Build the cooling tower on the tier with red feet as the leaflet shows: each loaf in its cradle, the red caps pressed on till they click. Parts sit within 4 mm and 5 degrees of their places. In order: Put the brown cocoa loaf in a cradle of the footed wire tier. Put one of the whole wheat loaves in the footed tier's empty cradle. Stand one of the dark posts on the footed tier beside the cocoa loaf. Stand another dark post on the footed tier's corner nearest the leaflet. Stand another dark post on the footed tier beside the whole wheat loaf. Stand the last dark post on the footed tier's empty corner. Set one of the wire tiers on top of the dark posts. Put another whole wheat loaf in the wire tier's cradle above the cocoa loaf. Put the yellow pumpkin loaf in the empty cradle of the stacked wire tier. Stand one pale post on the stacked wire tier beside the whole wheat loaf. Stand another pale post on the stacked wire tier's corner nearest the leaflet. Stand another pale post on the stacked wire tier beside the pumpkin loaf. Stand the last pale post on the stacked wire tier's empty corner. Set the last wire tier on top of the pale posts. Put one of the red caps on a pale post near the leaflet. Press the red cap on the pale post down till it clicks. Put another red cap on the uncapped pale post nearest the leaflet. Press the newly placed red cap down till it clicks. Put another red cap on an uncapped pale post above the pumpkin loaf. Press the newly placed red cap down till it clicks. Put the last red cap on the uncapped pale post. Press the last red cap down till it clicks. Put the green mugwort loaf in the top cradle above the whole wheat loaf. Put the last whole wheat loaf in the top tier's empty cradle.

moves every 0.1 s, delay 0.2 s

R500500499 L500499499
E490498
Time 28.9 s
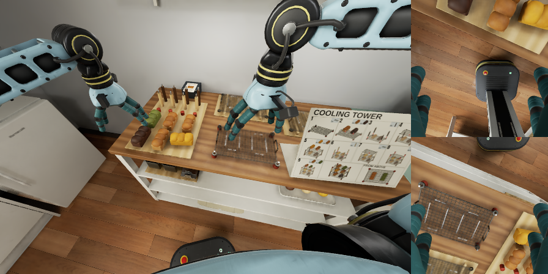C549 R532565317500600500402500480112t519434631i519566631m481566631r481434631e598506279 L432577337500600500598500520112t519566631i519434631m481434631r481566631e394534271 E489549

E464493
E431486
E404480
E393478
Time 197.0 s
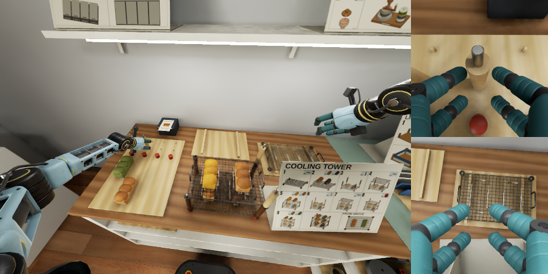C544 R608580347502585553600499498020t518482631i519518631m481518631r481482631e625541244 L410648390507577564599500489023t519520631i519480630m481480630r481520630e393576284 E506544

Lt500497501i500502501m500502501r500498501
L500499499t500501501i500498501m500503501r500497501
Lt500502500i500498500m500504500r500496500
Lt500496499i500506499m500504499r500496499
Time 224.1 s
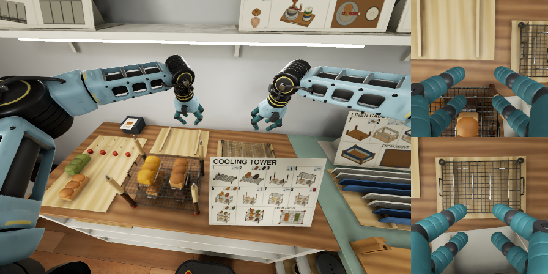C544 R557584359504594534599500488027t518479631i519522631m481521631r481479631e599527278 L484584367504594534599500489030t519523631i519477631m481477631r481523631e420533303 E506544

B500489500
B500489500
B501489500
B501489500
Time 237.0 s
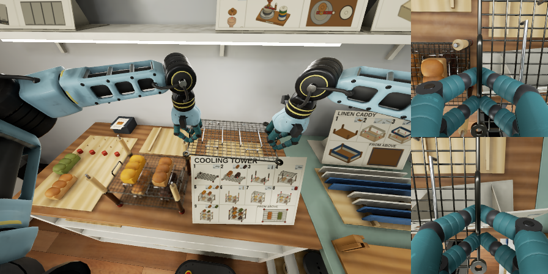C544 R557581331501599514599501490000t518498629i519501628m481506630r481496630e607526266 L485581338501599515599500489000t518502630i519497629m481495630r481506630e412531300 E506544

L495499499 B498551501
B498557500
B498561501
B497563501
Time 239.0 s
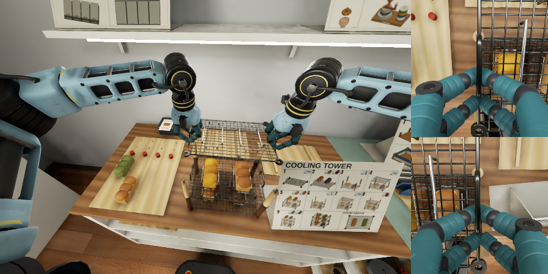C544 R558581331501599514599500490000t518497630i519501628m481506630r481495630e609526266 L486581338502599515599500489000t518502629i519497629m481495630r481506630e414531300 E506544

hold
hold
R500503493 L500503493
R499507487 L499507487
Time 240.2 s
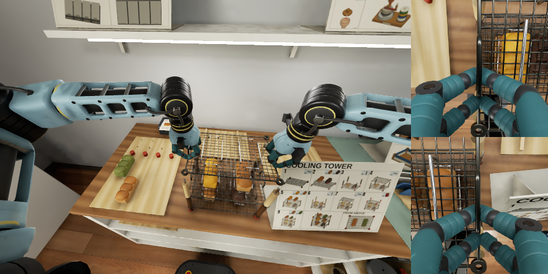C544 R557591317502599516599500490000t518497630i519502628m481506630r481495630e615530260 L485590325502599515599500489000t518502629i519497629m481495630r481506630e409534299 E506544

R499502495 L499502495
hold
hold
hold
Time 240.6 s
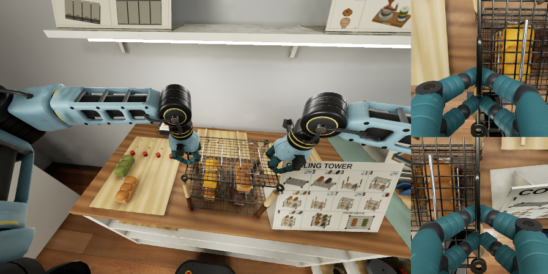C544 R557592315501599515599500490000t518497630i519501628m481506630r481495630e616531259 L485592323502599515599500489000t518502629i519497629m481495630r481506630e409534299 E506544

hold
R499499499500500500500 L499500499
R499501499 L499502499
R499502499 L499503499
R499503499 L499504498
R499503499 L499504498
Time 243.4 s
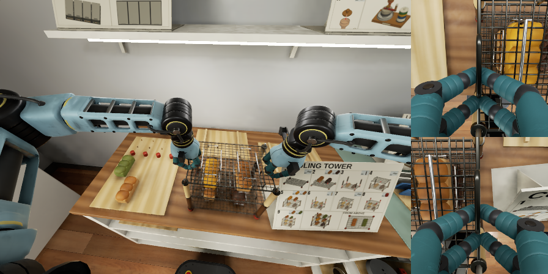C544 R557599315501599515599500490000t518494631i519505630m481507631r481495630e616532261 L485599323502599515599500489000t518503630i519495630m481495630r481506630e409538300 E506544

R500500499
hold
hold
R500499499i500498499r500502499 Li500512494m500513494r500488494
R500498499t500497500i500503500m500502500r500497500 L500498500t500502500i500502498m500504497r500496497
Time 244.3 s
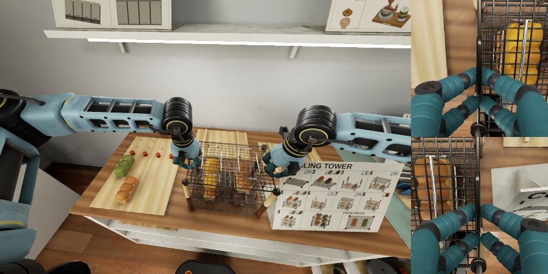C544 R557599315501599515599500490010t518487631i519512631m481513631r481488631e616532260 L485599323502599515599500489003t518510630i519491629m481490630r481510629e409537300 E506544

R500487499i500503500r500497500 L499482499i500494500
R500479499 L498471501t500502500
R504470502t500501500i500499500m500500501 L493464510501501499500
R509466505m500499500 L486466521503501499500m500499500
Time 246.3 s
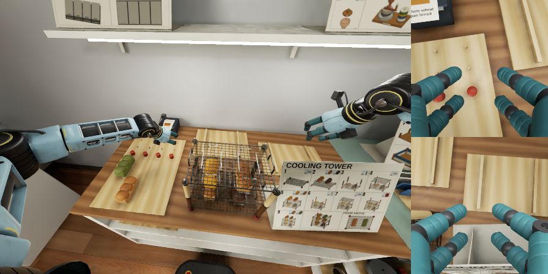C544 R600581343501588547600500498026t518479631i519521631m481521631r481478631e624540245 L452627378516583554596500473037t518526631i519473631m481474631r481526631e397557293 E506544

R512498507 L499525500
R507498504 L500515498
R503499501501500500500 L500508498
hold
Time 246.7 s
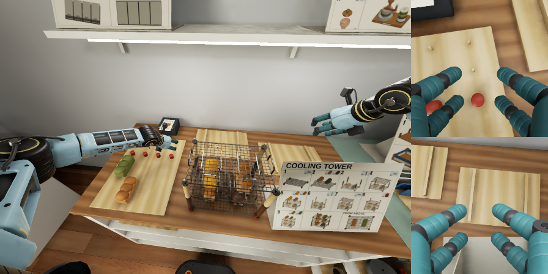C544 R606581347501585552600500499026t518479631i519521631m481521631r481478631e624541244 L451640380516582555596500473037t518526631i519473631m481474631r481526631e400561295 E506544

hold
hold
hold
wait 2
L500499499
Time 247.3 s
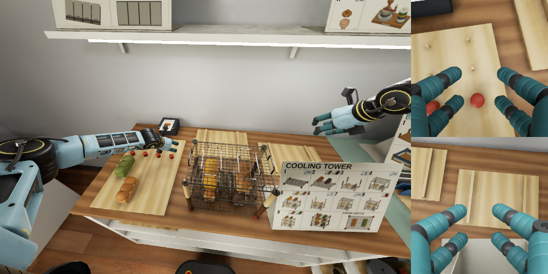C544 R607580348501585553600500499026t518479631i519521631m481521631r481478631e625541244 L451641380516582555596500473037t518526631i519473631m481474631r481526631e400562295 E506544

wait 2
L499511499
L498524499
L498533498
L498534498
L499527498
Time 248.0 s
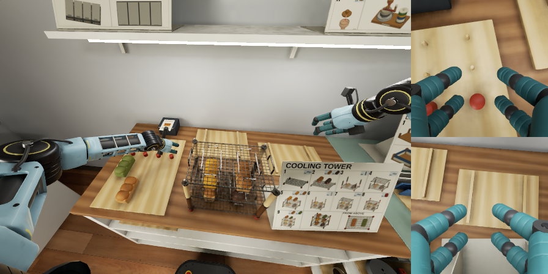C544 R607580348501585553600500499026t518479631i519521631m481521631r481478631e625541245 L451648380516582555596500473037t518526631i519473631m481474631r481526631e402565296 E506544

L499519498
L499510498
hold
hold
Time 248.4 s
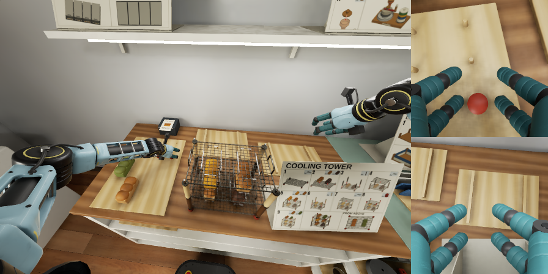C544 R607580348501585553600500499026t518479631i519521631m481521631r481478631e624541244 L451656380516582555596500473037t518526631i519473631m481474631r481526631e404569296 E506544

hold
L499500499t500495500i500506500m500505500r500495500
L498500499i500510500
L498500499500501500500t500495500i500505500m500505500
Lt500495500i500505500m500505500r500495500
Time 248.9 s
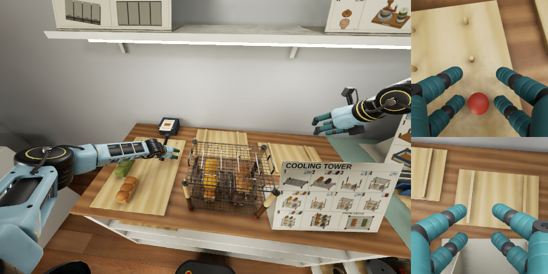C544 R607580348501585553600500499026t518479631i519521631m481521631r481478631e624541244 L450656380516582555596500473029t518523631i519478631m481477631r481523631e404569296 E506544

Lt500495500m500505500r500495500
Lt500495499i500509498m500508498r500492498
Lt500499500i500501500m500502500r500498500
Lt500496498i500507497m500508497r500492497
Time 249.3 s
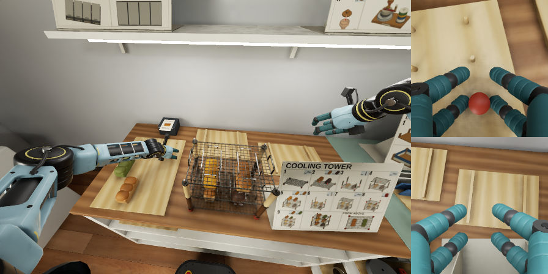C544 R607580348501585553600500499026t518479631i519521631m481521631r481478631e625541244 L450656380516582555596500472017t518517631i519484631m481482631r481518631e404569296 E506544

Lt500501501i500498501m500501500r500499500
R500499498 L500497498t500501501
R500499495 L500486498m500501500r500498500
R500500492499500500500 L500471499m500502500r500498500
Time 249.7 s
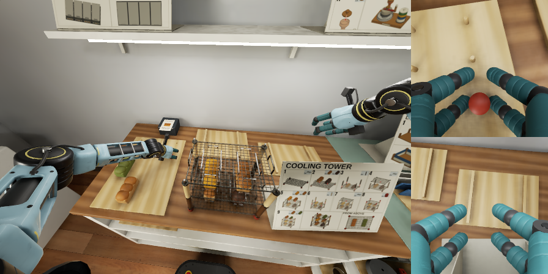C544 R607580348501585553600500499026t518479631i519521631m481521631r481478631e625541244 L450656380516582555596500472015t518516631i519485630m481482631r481518631e404569296 E506544

R500501488498500500500 L501454499r500497500
R501502485496500500500 L504444499i500499500m500503500e488473497
R501502484496500500500 L512439500500501500500e494472501
R501502484496500500500 L522440502500503500500m500503499
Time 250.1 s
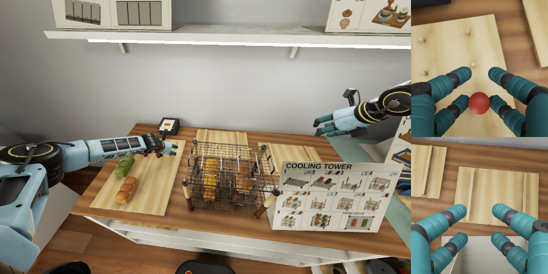C544 R607581345501586551600500499026t518479631i519521631m481521631r481478631e625542242 L451643380516582555596500472017t518517631i519484631m481482632r481518632e400563295 E506544

R502502484496500500500 L536449503500506500500r500497499
R502502484496500500500 L547458504500509500500m500503499r500496499
R502502484496500500500 L555468504500511500500m500503499
R502503483495500500500 L559474503500512500500m500504499
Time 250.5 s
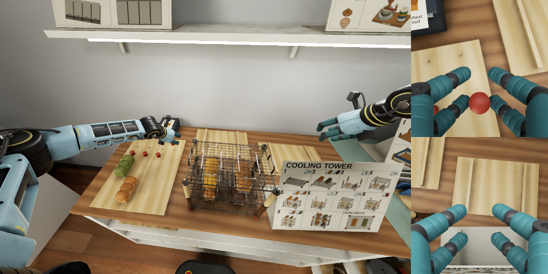C544 R608581339501588547600500499026t518479631i519521631m481521631r481478631e626544240 L462624381519582554594500466017t518517631i519483631m481482632r481518632e402555297 E506544

R501503483495500500500 L562478500500512500500
R501502483496500500500 L562479497500511500500
R501502483496500500500 L562479493500511499500r500496499e536492515
R501502483496500500500 L561479489500511499500m500504498r500495498
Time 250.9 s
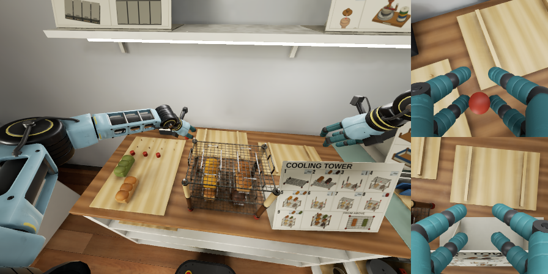C544 R609583334501591542600500499026t518479631i519521631m481521631r481478631e626545237 L483616382526582551588500453018t518517631i519483631m481482632r481518632e412553303 E506544

R500502483496500500500 L560479486500511499500
R500502484496500500500 L559480483500511500500
R500502484496500500500 L559479480501511500500m500505499
R501502484495500500500 L557480477501511500500
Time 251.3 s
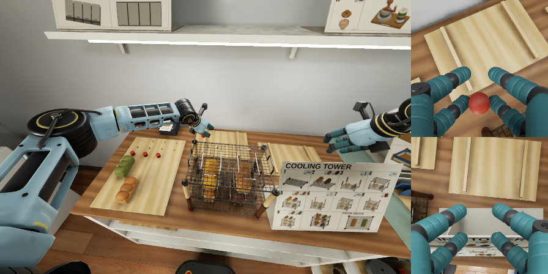C544 R609584328501592538600500499026t518479631i519521631m481521631r481478631e627548234 L504610378533582546582500442018t518517631i519483631m481482631r481517631e425551308 E506544

R501502483495500500500 L556480474501511499500
R501502483496500500500 L554480471500510499500
R500502483496500500500 L553480468500510499500
R500502484496500500500 L552480465500511499500m500506498r500495498
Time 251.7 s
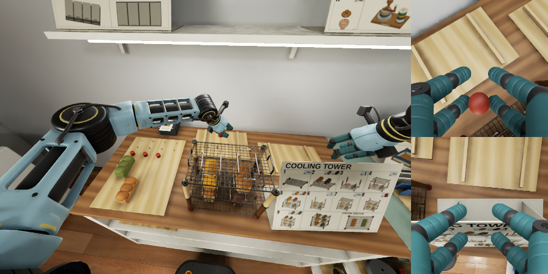C544 R610586323501594533600500499026t518479631i519521631m481521631r481478631e627549231 L525603369539582542574500432018t518517631i519483631m481482631r481517631e436549309 E506544

R500502484495500500500 L550481463500511500500
R500502484496500500500 L548481462500510500500
R500502485496500500500 L544482462500509500500
R500502486496500500500 L540484465500509499500r500494499
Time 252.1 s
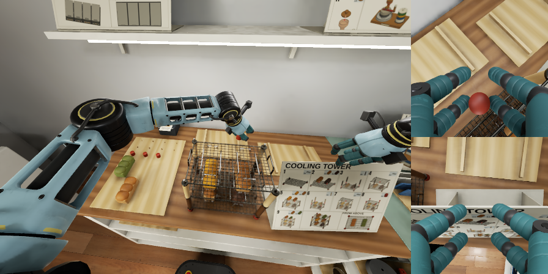C544 R610587317501596529600500499026t518479631i519521631m481521631r481478631e627551229 L543596357544582537564500424018t518517631i519483631m481483631r481518631e447546309 E506544

R500502488 L532486471500507499500
R499501491498500500500 L524490477500506499500m500506498
R499500494 L515493484r500494498
R499500496499500500500 L509495490
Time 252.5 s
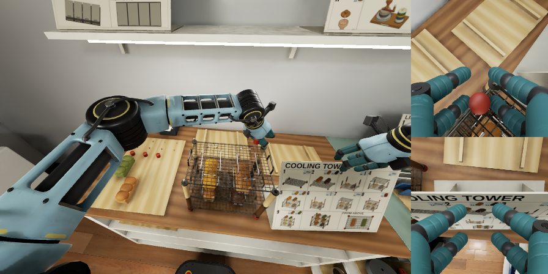C544 R611588313501597525600500499026t518479631i519521631m481521631r481478631e627552227 L555592347547582533557500418018t518517631i519483631m481483631r481518631e455544308 E506544

L503497495500501500500
R499499498 Lr500493498
hold
hold
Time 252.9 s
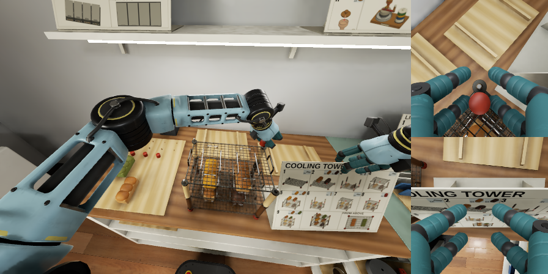C544 R611588312500597524600500499026t518479631i519521631m481521631r481478631e627553226 L558591344548582532556500417018t518517631i519483631m481483631r481518631e457544307 E506544

hold
hold
L498499499
L497499499m500507498
Lr500493497
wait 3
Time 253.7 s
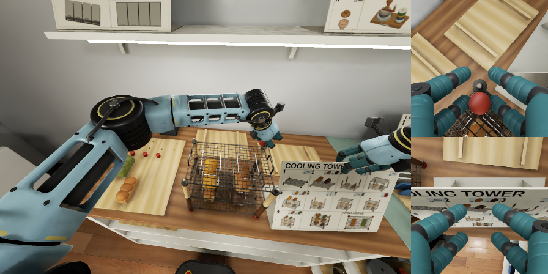C544 R611588312500597524600500499026t518479631i519521631m481521631r481478631e627553226 L558591345548582532556500417018t518517631i519483631m481483631r481517631e457544307 E506544

Lr500492498
L500500499
L502501500
L503501502
L504501502
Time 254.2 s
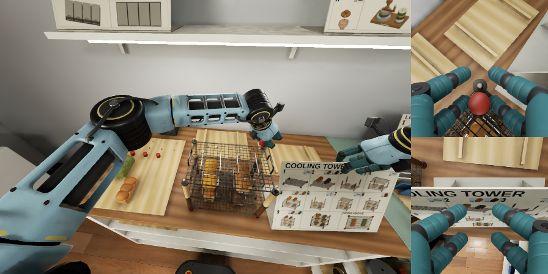C544 R611588312500597524600500499026t518479631i519521631m481521631r481478631e627553226 L558591345548582532556500417018t518517631i519483631m481483631r481517631e457544307 E506544

L504501502
L504502502
L504502502
L504502502
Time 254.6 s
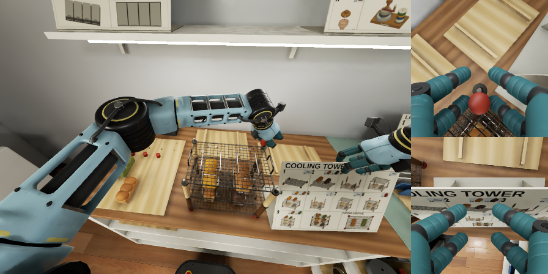C544 R611588312500597524600500499026t518479631i519521631m481521631r481478631e627553226 L560591346547582532556500417018t518517631i519483631m481483631r481517631e460545307 E506544

L504501502m500508498
L503502501
L501502500
L499503499
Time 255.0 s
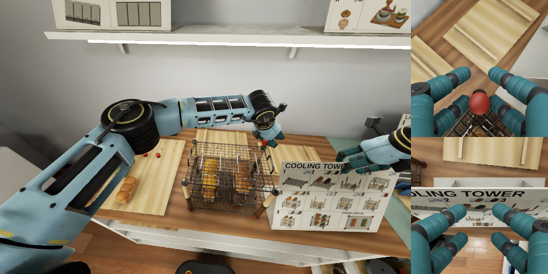C544 R611588312500597524600500499026t518479631i519521631m481521631r481478631e627553226 L562592347548582532555500417018t518517631i519483631m481483631r481517631e462546306 E506544

L498504499
L498505499
L498505499
L499505499
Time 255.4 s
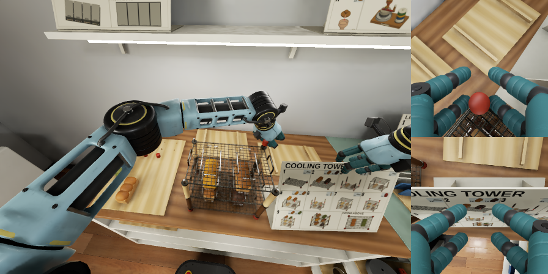C544 R611588312500597524600500499026t518479631i519521631m481521631r481478631e627553226 L562594347548582532556500417018t518517631i519483631m481483631r481517631e462546306 E506544

L499506498
L499506498r500491497
L498505498
L498503499
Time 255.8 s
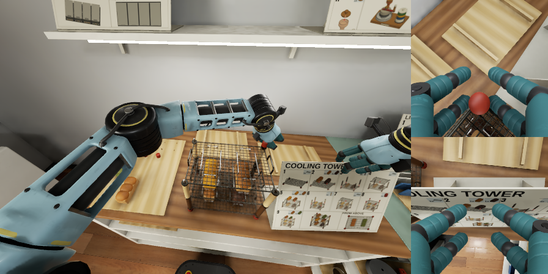C544 R611588312500597524600500499026t518479631i519521631m481521631r481478631e627553226 L562596347548582532556500417018t518517631i519483631m481483631r481517631e462547306 E506544

hold
hold
L499499499
Lm500509497
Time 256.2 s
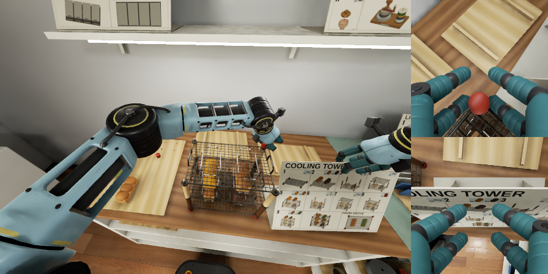C544 R611588312500597525600500499026t518479631i519521631m481521631r481478631e627553226 L562597347548582532556500417018t518517631i519483631m481483631r481517631e462548306 E506544

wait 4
Lt500509500i500491500m500499498r500502498
Lm500497498r500503498
Lm500496498r500505499
Lt500503500m500495499r500505500
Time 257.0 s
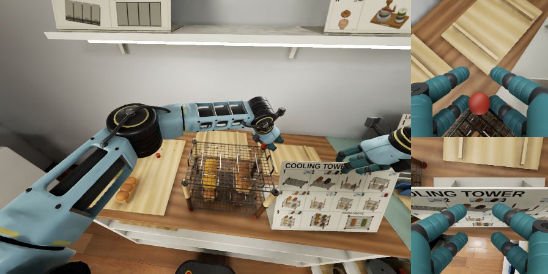C544 R611588312500597524600500499026t518479631i519521631m481521631r481478631e627553226 L562597347548582532556500417030t518523631i519477631m481481630r481519630e462548306 E506544

Lm500494501r500506501
Li500499500
L498495499r500503501
L498486499m500498501
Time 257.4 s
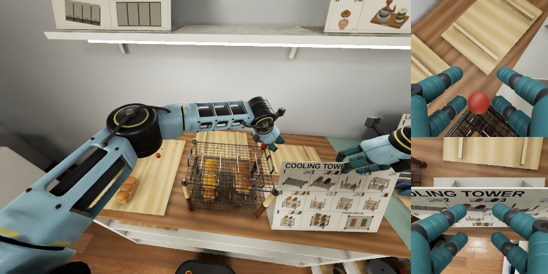C544 R611588312500597525600500499026t518479631i519521631m481521631r481478631e627553226 L562597347548582532556500417036t518526631i519474631m481475630r481525630e462548306 E506544

L496481502
L492481508
L489487513
L489494514
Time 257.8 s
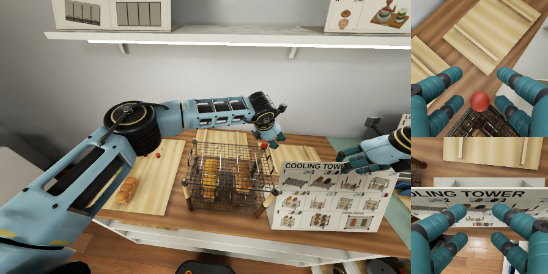C544 R611588312500597525600500499026t518479631i519521631m481521631r481478631e627553226 L561592348548582532556500417036t518526631i519474631m481474631r481526631e462546306 E506544

L491500511
L495505505
L497507501
L499510499
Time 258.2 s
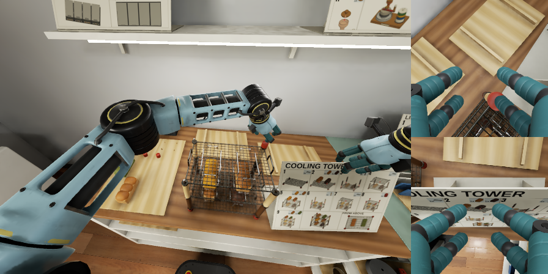C544 R611588312500597524600500499026t518479631i519521631m481521631r481478631e627553226 L559591353548582532556500417036t518526631i519474631m481474631r481526631e461546306 E506544

L499511500
L500511501r500501501
Lr500502502
hold
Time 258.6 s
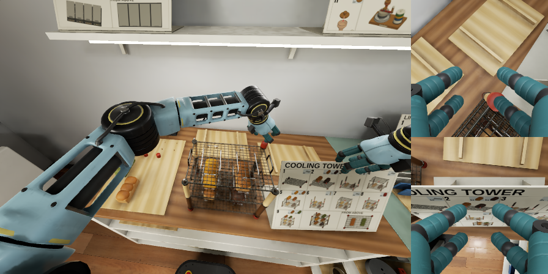C543 R611588313500597525600500499026t518479631i519521631m481521631r481478631e627553228 L559592353549582531556499417036t518526631i519474631m481474631r481524629e461547308 E506544

Lr500503503
hold
L498503501r500504503
L496490502r500504503
L487484506502499501500r500504503
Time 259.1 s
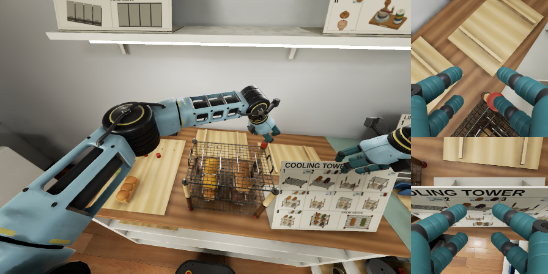C543 R611588313500597525600500499026t518479631i519521631m481521631r481478631e627553228 L559592353549582531556498417036t518526631i519474631m481474631r481524630e461547308 E506544

L469486513502496500500
L451497518501493500500r500499499
L440511521500492500500r500498499
L437520523500492500500
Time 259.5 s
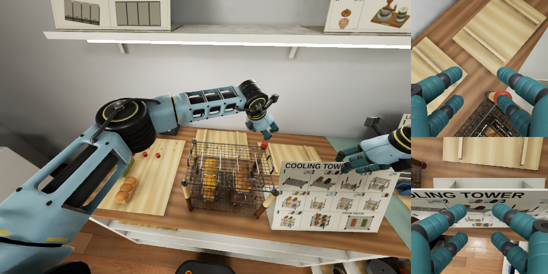C544 R611588312500597524600500499026t518479631i519521631m481521631r481478631e626553226 L552588356547582533558500419036t518526631i519474631m481474631r481529633e452544308 E506544

L438524524500492500500r500499499
L438525524500491500500
L438525522499491501500
L437525520499491501500
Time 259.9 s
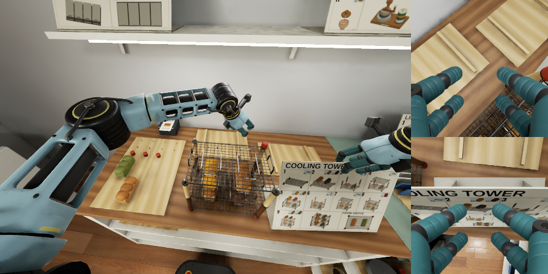C544 R611587312500597525600500499026t518479631i519521631m481521631r481478631e627553226 L532594364544581538566500425036t518526631i519474631m481474631r481527631e437547310 E506544

L437524518500492500500
L436524517500492500500
L436524516500492500500
L436525515499491500500
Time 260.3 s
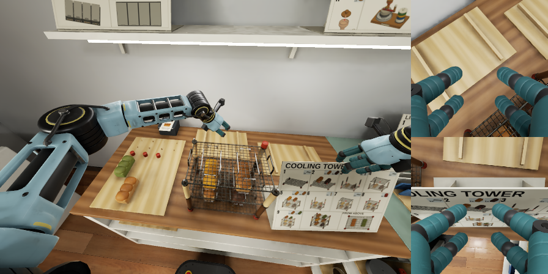C544 R611588312500597525600500499026t518479631i519521631m481521631r481478631e627553226 L510603372540581542573500432036t518526631i519474631m481474631r481526631e422551307 E506544

L436524514500491501500e467507486
L435524513500491501500e469506485
L435524511500491501500e472506485
L435524510500491500500
